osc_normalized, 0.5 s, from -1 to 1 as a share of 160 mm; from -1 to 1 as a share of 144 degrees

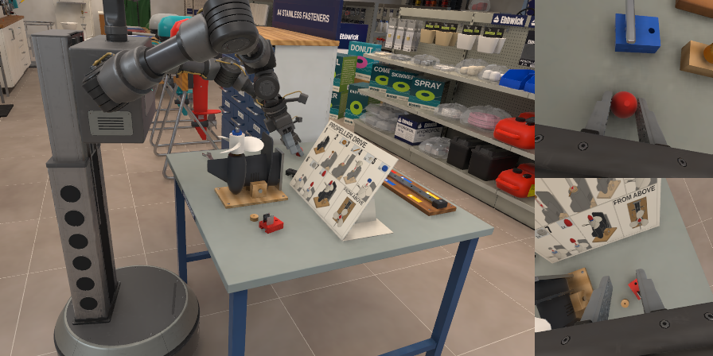R 568 -220 269, 42 4 -91, 9 -100 0, 34. L 760 396 19, 56 13 -82, 22 -97 0, 33. Base. Camera 299 -1325 676, 16 90 -41, 99 -15 6

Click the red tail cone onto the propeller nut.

[0.000, 0.000, 0.000, 0.000, 0.000, 0.000, 0.38, -0.322, -0.372, 0.246, 0.012, 0.037, -0.093, 0.59, 0.000, 0.000, 0.000]
